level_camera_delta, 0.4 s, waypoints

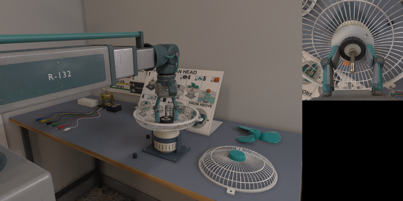R 49 277 747, 0 100 0, -98 0 -20, 53. Base. Camera 412, -1 27 96, 100 2 0

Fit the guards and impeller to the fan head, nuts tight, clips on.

R500500500500577499515
